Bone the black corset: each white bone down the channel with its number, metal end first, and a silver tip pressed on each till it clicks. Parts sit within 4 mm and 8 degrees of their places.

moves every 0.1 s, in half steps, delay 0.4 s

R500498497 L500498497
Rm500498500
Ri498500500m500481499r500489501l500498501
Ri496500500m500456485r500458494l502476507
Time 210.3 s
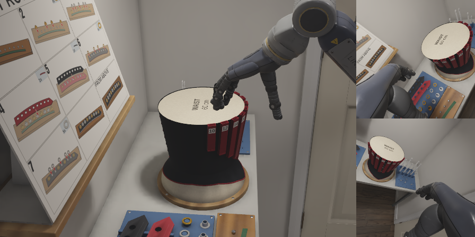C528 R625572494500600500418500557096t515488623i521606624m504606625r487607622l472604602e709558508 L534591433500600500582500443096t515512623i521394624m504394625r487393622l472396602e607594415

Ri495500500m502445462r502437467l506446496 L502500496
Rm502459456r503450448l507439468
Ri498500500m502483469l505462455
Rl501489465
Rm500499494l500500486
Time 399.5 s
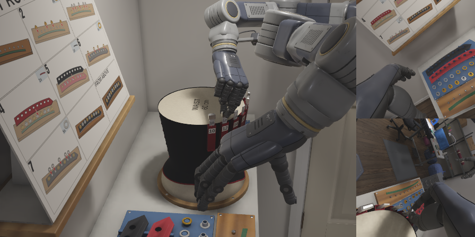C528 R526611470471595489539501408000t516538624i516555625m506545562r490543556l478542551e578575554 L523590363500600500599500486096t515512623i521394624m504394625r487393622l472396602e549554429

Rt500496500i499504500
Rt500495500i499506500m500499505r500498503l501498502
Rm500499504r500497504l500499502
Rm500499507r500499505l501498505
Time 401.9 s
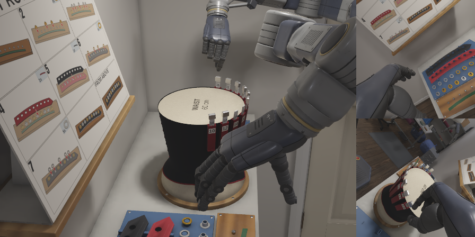C528 R527607537487599499501499400005t515532625i516561625m507543574r490540566l479539559e604571571 L523590363500600500599500486096t515512623i521394624m504394625r487393622l472396602e549555429

R505618537499514493500e490550485
R505618532501512494500e486550480
R504618527499512496500e482550476
R505612522499512496500e476542473
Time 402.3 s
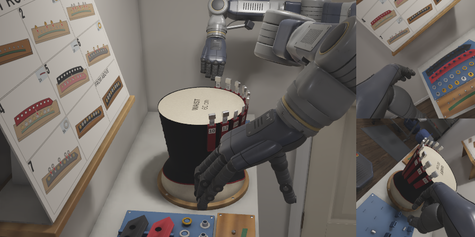C528 R528629552494600501487500401005t515532625i516561625m507543574r490540566l479539559e607580570 L523590363500600500599500486096t515512623i521394624m504394625r487393622l472396602e549554429

R507586512500508497500
R508554504502504499500
R507524499
hold
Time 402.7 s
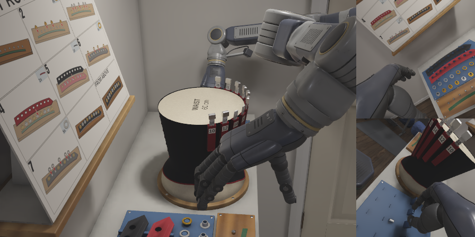C528 R529656560498600499477499403005t515532625i516561625m507543574r490540566l479539559e604591566 L523590363500600500599500486096t515512623i521394624m504394625r487393622l472396602e549554429

R502498499
hold
hold
hold
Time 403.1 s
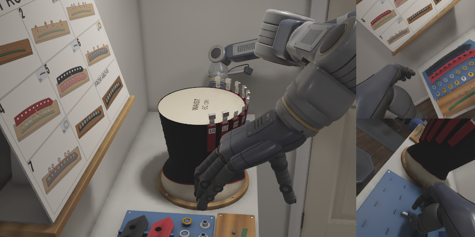C528 R530669562501600499473500404005t515532625i516561625m507543574r490540566l479539559e602597563 L523590363500600500599500486096t515512623i521394624m504394625r487393622l472396602e549554429

hold
R502496496
hold
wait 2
R507510496501496502500
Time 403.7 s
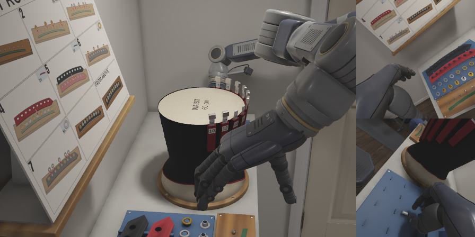C528 R530670562500600500473500404005t515532625i516561625m507543574r490540566l479539559e602597563 L523590363500600500599500486096t515512623i521394624m504394625r487393622l472396602e549554429

R512524495501494502500
R512530495500494500500
R507526496500496500500
R503514497
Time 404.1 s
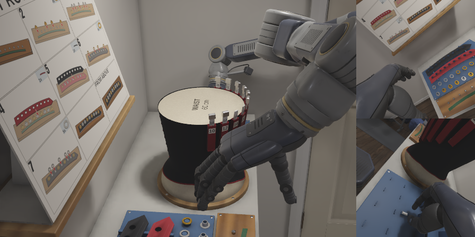C528 R530669562500600500473500404005t515532625i516561625m507543574r490540566l479539559e602597563 L523590363500600500599500486096t515512623i521394624m504394625r487393622l472396602e549554429

R503504497
hold
hold
Rt500505500i500497501
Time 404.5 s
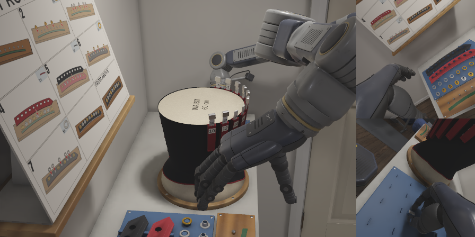C528 R532675562500600500477500403005t515532625i516561625m507543574r490540566l479539559e601599561 L523590363500600500599500486096t515512623i521394624m504394625r487393622l472396602e549554429

Rt500506500
Ri500495500
Rt500505500i501493500
Rt500505500i501493500
